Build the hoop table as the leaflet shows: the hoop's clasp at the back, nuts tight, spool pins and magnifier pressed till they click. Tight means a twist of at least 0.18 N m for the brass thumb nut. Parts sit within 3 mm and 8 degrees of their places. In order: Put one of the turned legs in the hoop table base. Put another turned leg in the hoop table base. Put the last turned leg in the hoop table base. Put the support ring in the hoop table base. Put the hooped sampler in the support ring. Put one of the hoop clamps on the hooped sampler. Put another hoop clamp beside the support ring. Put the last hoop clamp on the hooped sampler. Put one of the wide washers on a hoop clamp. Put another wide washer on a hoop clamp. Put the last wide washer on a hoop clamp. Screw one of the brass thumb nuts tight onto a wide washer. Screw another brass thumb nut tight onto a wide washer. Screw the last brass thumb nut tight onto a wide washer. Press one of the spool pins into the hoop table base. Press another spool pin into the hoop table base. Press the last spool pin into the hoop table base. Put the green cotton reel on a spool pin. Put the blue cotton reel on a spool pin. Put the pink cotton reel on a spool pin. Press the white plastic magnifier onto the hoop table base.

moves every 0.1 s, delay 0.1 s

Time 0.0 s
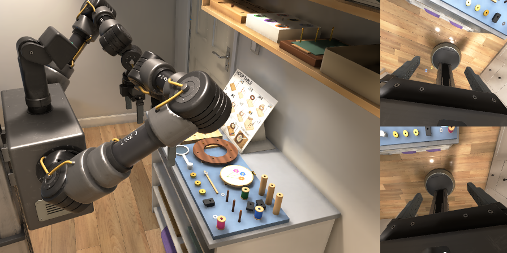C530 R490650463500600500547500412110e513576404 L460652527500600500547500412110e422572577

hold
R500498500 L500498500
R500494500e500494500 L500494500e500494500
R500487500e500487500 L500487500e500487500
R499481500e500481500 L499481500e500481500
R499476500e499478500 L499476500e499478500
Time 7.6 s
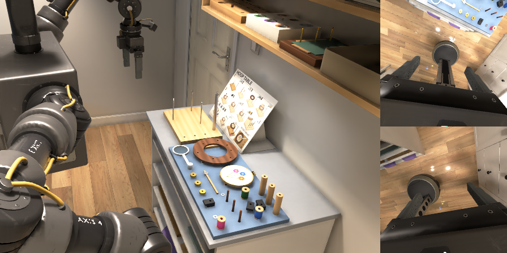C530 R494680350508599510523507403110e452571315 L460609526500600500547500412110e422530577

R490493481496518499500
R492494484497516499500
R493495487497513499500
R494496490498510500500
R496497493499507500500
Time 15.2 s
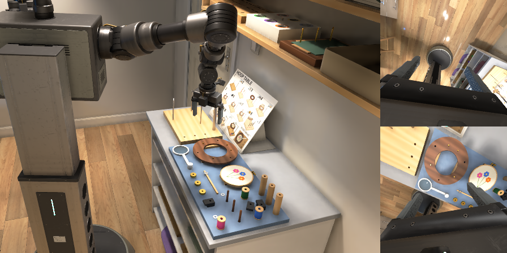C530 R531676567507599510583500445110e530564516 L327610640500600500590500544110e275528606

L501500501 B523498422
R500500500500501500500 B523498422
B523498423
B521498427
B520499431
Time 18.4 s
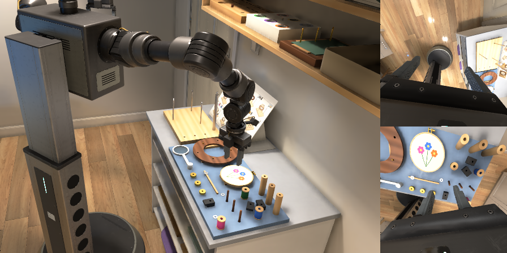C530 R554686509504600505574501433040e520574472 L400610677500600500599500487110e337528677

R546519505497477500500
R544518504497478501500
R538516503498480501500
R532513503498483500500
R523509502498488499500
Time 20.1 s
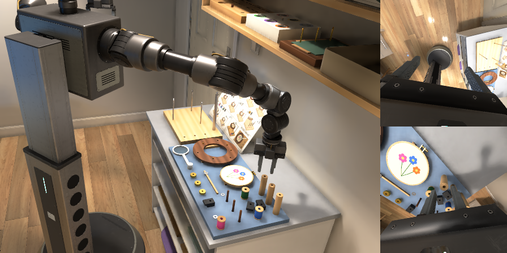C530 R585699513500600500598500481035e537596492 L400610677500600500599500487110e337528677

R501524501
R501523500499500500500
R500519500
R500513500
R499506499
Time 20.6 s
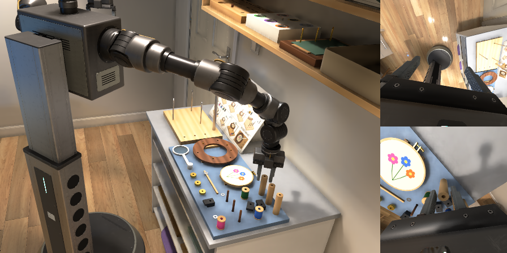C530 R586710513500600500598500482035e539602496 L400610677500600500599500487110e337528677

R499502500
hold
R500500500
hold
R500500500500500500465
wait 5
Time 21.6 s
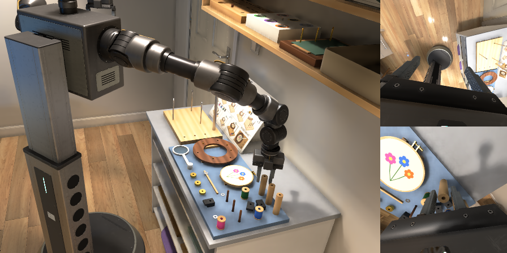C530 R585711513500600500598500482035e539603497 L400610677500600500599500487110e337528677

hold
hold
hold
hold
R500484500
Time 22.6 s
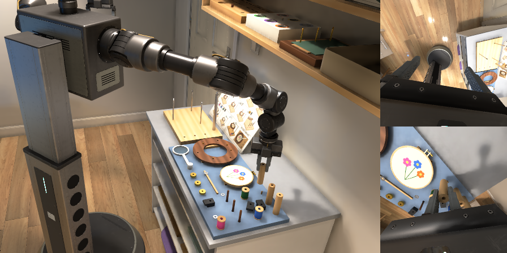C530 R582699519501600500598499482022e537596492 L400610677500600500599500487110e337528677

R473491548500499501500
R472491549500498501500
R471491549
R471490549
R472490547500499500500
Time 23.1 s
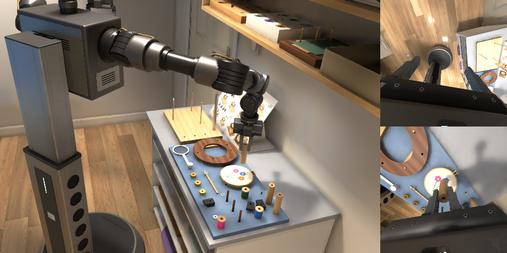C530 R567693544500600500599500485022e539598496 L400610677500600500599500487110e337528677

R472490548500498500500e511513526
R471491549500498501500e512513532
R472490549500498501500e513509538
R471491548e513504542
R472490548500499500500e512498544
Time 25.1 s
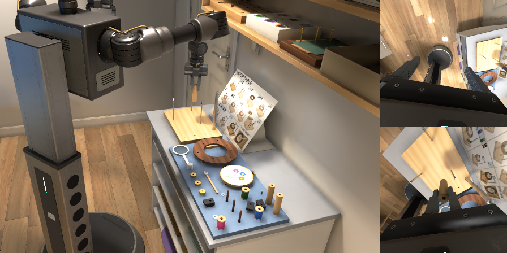C530 R517676649500600499600500495022e530583595 L400610677500600500599500487110e337528677

R498498554501498499500
R498498548
R498499541500499499500
R499499530
R499499521
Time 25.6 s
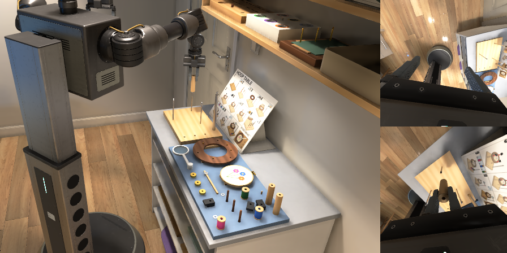C530 R515675676500600500600500498022e508587617 L400610677500600500599500487110e337528677

R500499511501499500500
hold
hold
hold
hold
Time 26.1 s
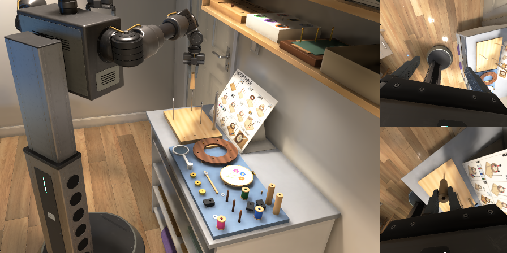C530 R514675682500600500600500499022e499590623 L400610677500600500599500487110e337528677

hold
hold
hold
hold
R501504500
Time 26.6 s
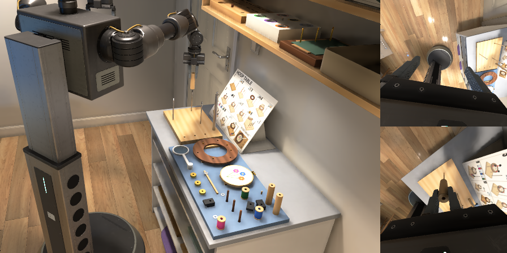C530 R514675682500600500600500499022e499590623 L400610677500600500599500487110e337528677

R501508500
R500509500
R500507500
R500505500
hold
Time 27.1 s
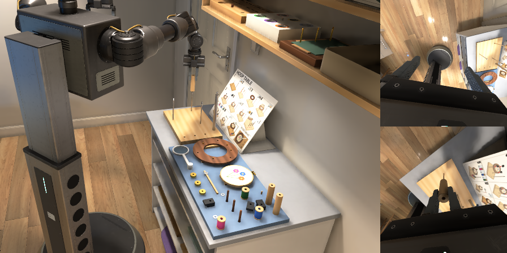C530 R515678682500600500600500499022e498592623 L400610677500600500599500487110e337528677

hold
hold
R500512500
R500526500e496517503
R500537500e492526503
R501541500e488532504
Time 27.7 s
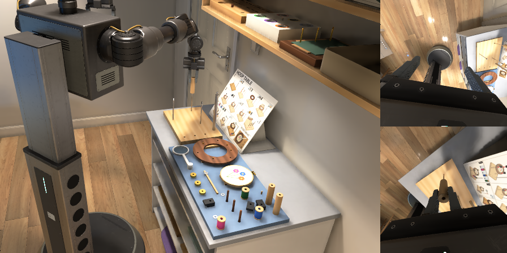C530 R515683682500600500600500499022e497596624 L399610677500600500599500487110e337528677

R500540501e484534504
R500538500e481536504
R500533500e483532502
R500525501
R500518500
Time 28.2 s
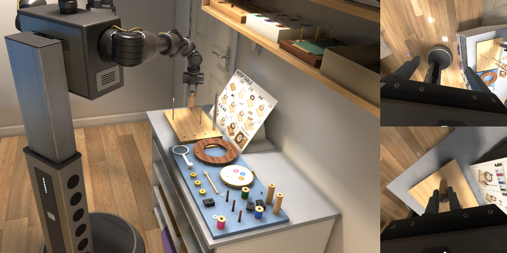C530 R515704681500600500600500499022e489614625 L400610677500600500599500487110e337528677

R499513500e500507498
R499507500
hold
hold
hold
hold
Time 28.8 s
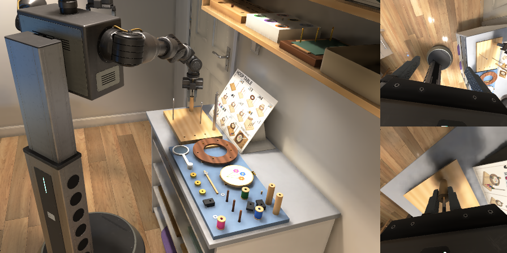C530 R515710682500600500600500499022e488618625 L400610677500600500599500487110e337528677

R499500499500501500519
hold
R499500499500500501500
hold
hold
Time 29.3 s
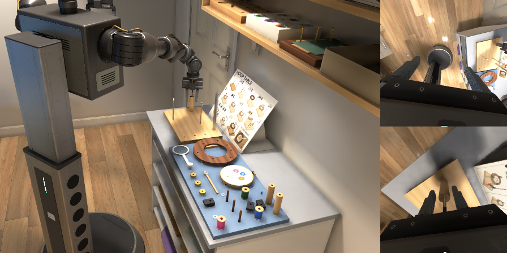C530 R514710681499600500600501498041e488618624 L400610677500600500599500487110e337528677

R501500500
hold
hold
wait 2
R501490492500500499495
R501481482
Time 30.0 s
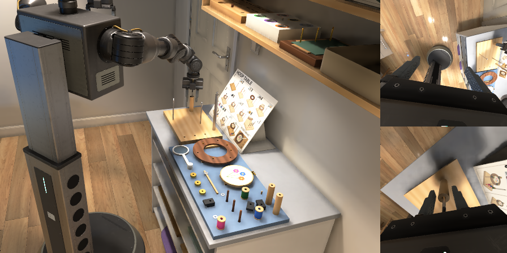C530 R514710681499600500600501498041e488618624 L400610677500600500599500487110e337528677

R499481470499499500500
R497489459e563480462
R497494452500499500500e560491454
R497496448e552493454
R495498444500499501500
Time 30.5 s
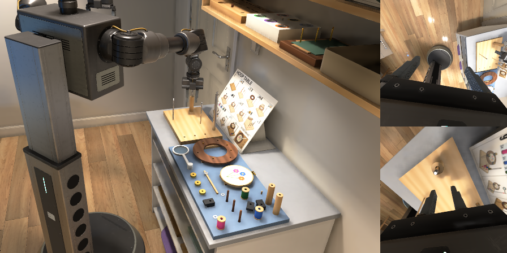C530 R514703665501600500600499499036e516606611 L400610677500600500599500487110e337528677

R495498443
R497499442
R500500442499499501500
R504500442
R507499443e523494453
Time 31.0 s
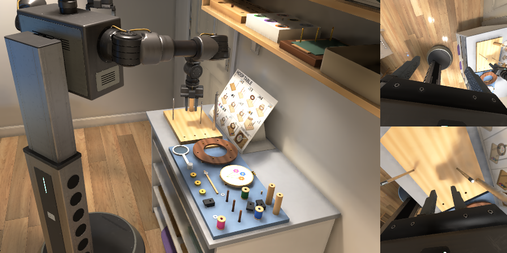C530 R514702636500600501600500500036e536605587 L400610677500600500599500487110e337528677

R511499444
R514499446500499500500
R517499447
R520499448
R524499450499499500500
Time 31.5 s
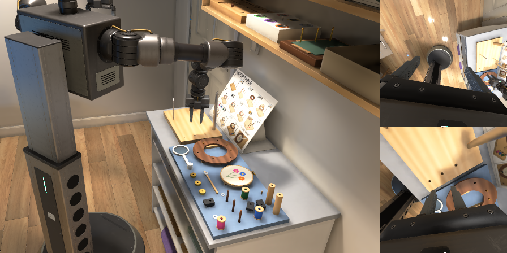C530 R521702608500600501600500502036e547603561 L400610677500600500599500487110e337528677

R527499452
R529499452
R529499452
R529499452500499500500
R529498452
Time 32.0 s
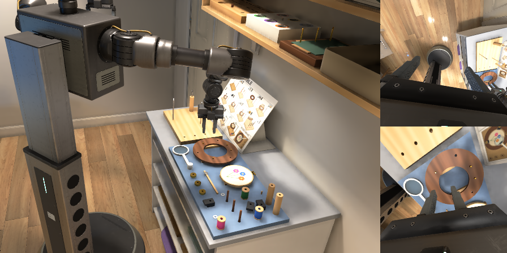C530 R536701582500600500600500503036e549601531 L400610677500600500599500487110e337528677

R529498452
R529499453500499500500
R529499454
R530498453
R529498453
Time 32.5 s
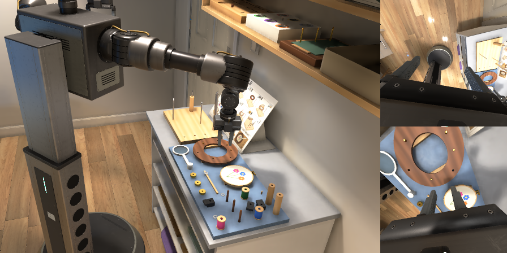C530 R552700557500600500600500505036e544599506 L400610677500600500599500487110e337528677

R529499453
R529499453499499500500
R529499453
R530498453
R530498453500499499500
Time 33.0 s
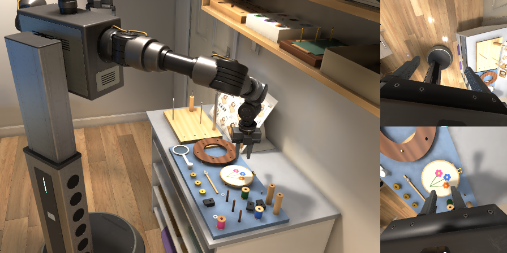C530 R568700533499600500600501506036e537597492 L400610677500600500599500487110e337528677

R529499453
R528499453
R526499458
R523498464
R517499472500499500500
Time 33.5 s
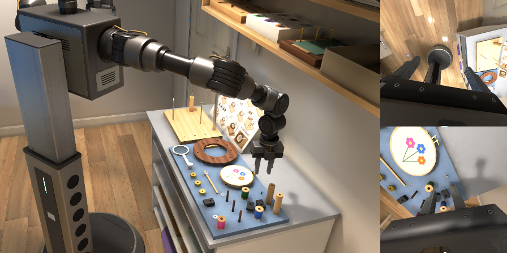C530 R583699509500600500600500507036e535597489 L400610677500600500599500487110e337528677

R513499480
R508500488
R503500495
hold
R500499500
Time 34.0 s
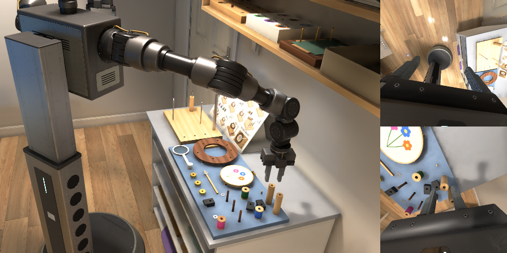C530 R589699500499600501600500508036e537597491 L400610677500600500599500487110e337528677

R500499500
hold
hold
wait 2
R501510500
R501519501499500499500
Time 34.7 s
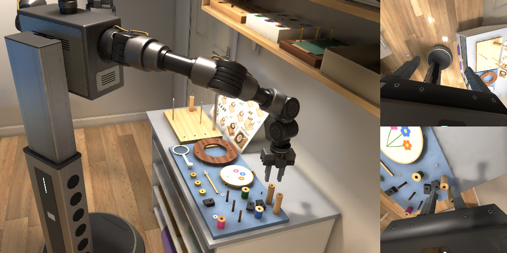C530 R589699500500600500600500507036e537597491 L400610677500600500599500487110e337528677

R501524501
R501523500
R500519500
R499513500
R499506500
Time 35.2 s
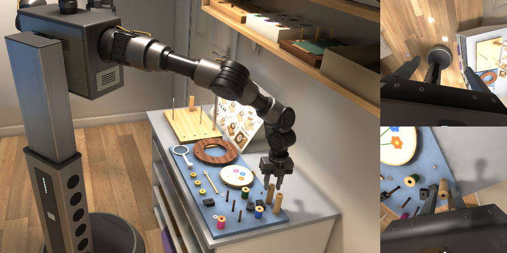C530 R590710500500600500600500507036e539601497 L400610677500600500599500487110e337528677

hold
R500500500
hold
hold
R500500500500500500465
hold
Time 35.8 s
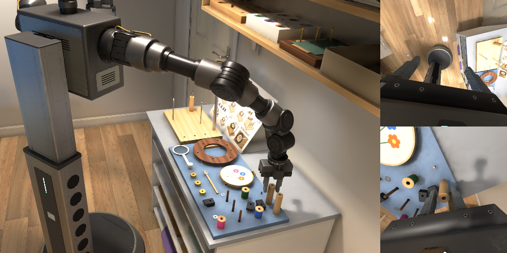C530 R590711500501600500600499507036e540602497 L400610677500600500599500487110e337528677

hold
hold
hold
hold
R500485500
R499470502
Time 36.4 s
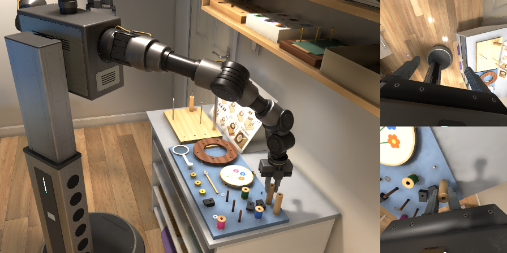C530 R590711500500600499600500507022e540602497 L400610677500600500599500487110e337528677

R495461508
R489462517
R482471530500501501500
R477482541
R474489547500501501500
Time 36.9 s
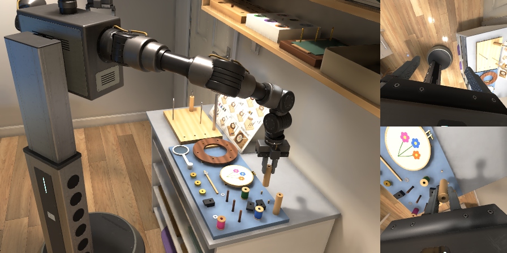C530 R584694509501600500600499507022e535596488 L399610677500600500599500487110e337528677

R473490548
R472490548
R472490547
R472491548501501500500
R473491547
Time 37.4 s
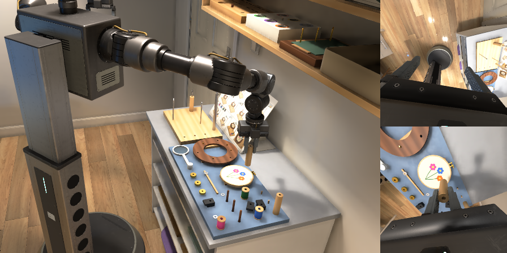C530 R570689533501600500600499506022e535595489 L400610677500600500599500487110e337528677

R473491548500501501500
R474490548500501501500
R475490548
R476491548500501500500e516500535 Le500500500
R477491550
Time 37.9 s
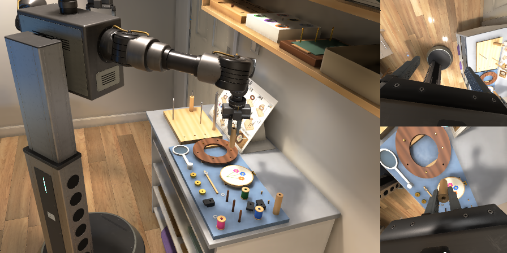C530 R556684558501600500600499504022e541597501 L400610677500600500599500487110e337528677

R478490550
R479491550500501501500e514492546
R481490550e512482551 Le500499500
R483489552e509477554
R484490551e505477554
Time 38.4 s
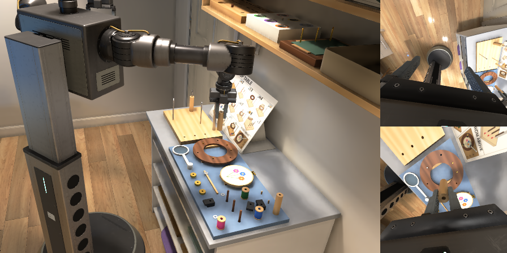C530 R544679584500600500600500502022e549593525 L400610677500600500599500487110e337528677

R485490552500501500500e501477556
R486489552e497481556
R487490553e495487552
R487491552501501500500e492491549
R487490552e489491548
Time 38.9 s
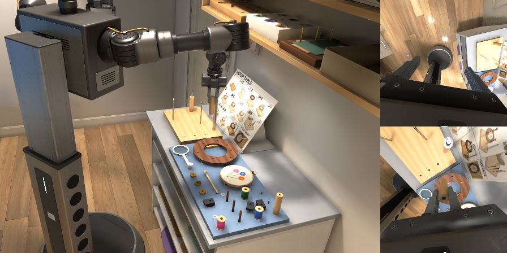C530 R536674611500600500600500501022e548583554 L400610677500600500599500487110e337528677

R487490552500501500500e484488552
R487490552e481487551
R488492551e480492547
R489499544501501500500e482500539
R491507536
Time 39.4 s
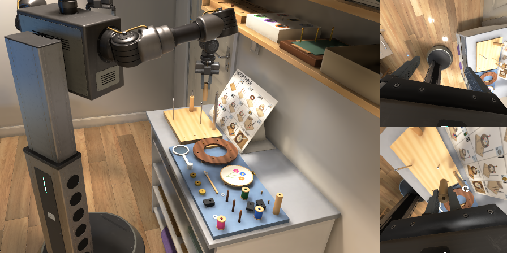C530 R529670638500600499600500499022e539577580 L400610677500600500599500487110e337528677

R495513521
R498515509
R500510502
hold
hold
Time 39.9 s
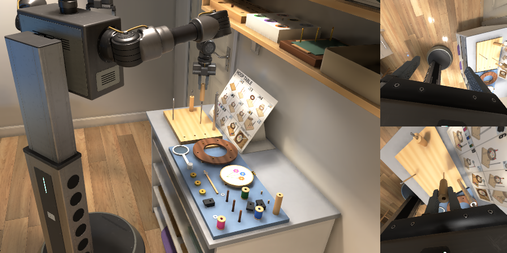C530 R527675646500600500600500499022e534582590 L400610677500600500599500487110e337528677

hold
hold
hold
hold
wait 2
R500503500
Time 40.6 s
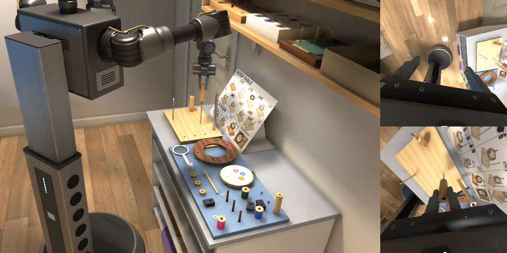C530 R527675646500600500600500499022e534582590 L400610677500600500599500487110e337528677

R501507499
R501509499
R501508500
R500505500
hold
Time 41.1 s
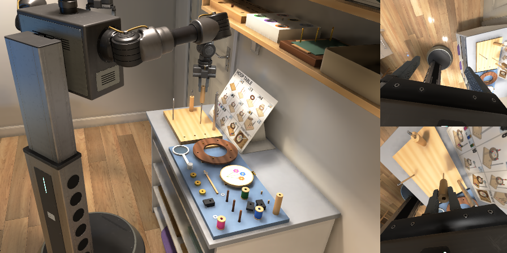C530 R527678646500600500600500499022e534584591 L400610677500600500599500487110e337528677

hold
hold
R500513500
R500526500
R500536500
R500539500
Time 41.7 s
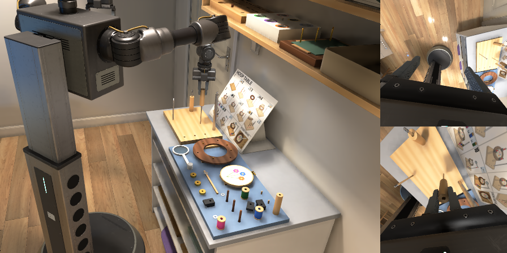C530 R527684646500600500600500499022e533588592 L399610677500600500599500487110e337528677

R500540499e497524508
R500538500
R500531500
R500526499
R500519500
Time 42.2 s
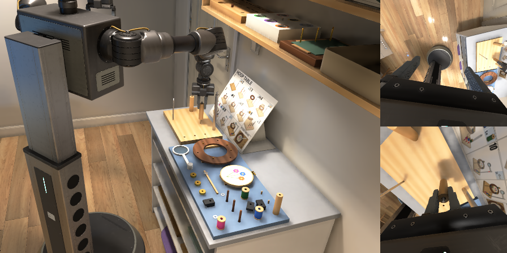C530 R527703646500600500600500499022e531600595 L400610677500600500599500487110e337528677

R500514500
R500507500
hold
hold
hold
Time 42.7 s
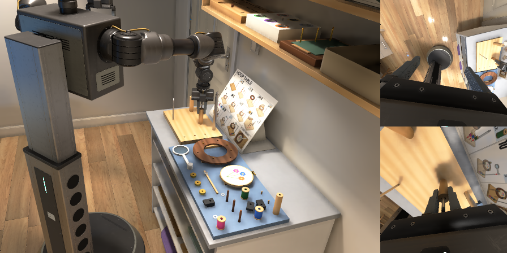C530 R527710646500600500600500499022e530605596 L400610677500600500599500487110e337528677

R500501499500500500519
hold
hold
hold
hold
R500499500
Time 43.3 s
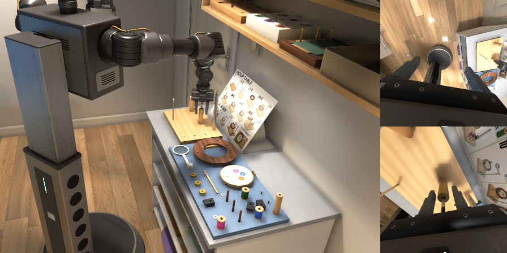C530 R527710646500600500600500499041e530605595 L400610677500600500599500487110e337528677

hold
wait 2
R500485500500500500495
R499470499
R495461492e510470487
R488463480
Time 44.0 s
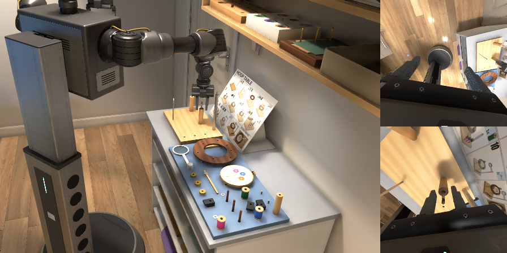C530 R527702646500600501600500499036e532601594 L400610677500600500599500487110e337528677

R481476466
R478490456
R482499449499499501500
R488502447e516497463
R498503445
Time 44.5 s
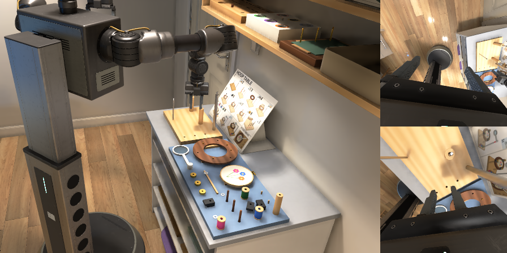C530 R518693625500600500600500500036e540593580 L400610677500600500599500487110e337528677

R507502444500499500500
R515502446
R521502446
R525502449
R527502451499499500500
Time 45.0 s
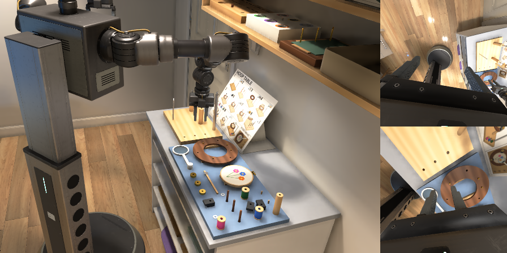C530 R525694597500600501600500501036e548593554 L400610677500600500599500487110e337528677

R528502451
R528502452500499500500
R528502452
R528502452500499500500
R529502451
